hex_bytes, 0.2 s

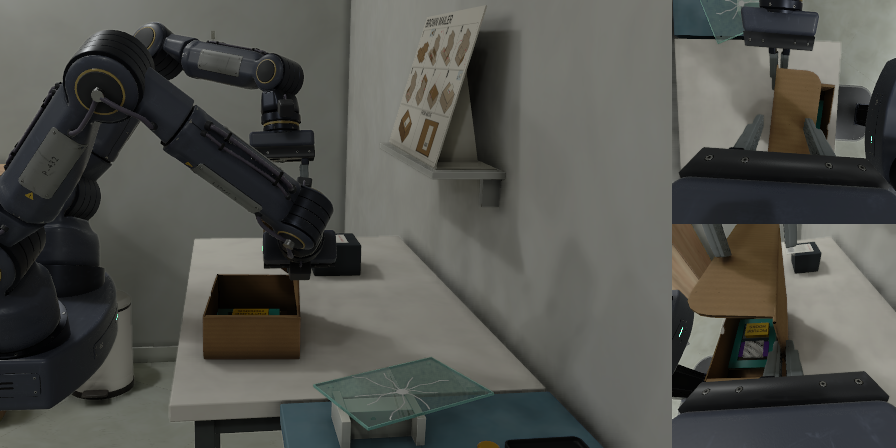R -57 346 1174, -7 58 81, 99 -2 10, 5. L -83 245 1245, 7 95 -31, -99 5 -9, 57. Base. Camera 496, 1 22 98, 100 -3 0

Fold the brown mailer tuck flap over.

7FD81580180A7FC7F996C7D28008A27A87887E4794800800800
